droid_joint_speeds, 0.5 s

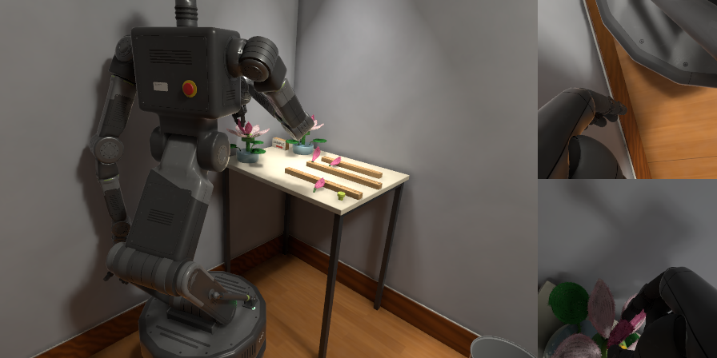R joints 45 14 -55 108 33 -82 6, 430 44 945, 16 -10 -98, 54 84 0, 17, tips 15 24 124, 15 68 125, 7 45 62, -10 43 55, -22 42 50. L joints -24 13 -30 32 -13 -13 43, -154 289 415, -67 10 -73, -74 -3 67, 96, tips 15 12 123, 21 -106 124, 4 -106 125, -13 -107 122, -28 -104 102. Torso joints 353. Base. Camera -910 -615 1256, 87 33 -36, 37 -93 3

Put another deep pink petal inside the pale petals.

[0.00, 0.00, 0.00, 0.01, 0.00, -0.01, 0.01, 0.78, 0.000, -0.003, 0.000, 0.000, 0.007, 0.000, 0.000, 0.000, 0.009, 0.000, -0.003, 0.004, 0.000, 0.000, 0.000, 0.00, 0.00, 0.00, 0.00, 0.00, 0.00, 0.00, 0.00, 0.000, 0.000, 0.000, 0.000, 0.000, 0.000, 0.000, 0.000, 0.000, 0.000, 0.000, 0.000, 0.000, 0.000, 0.000, 0.000, 0.000, 0.000, 0.000]
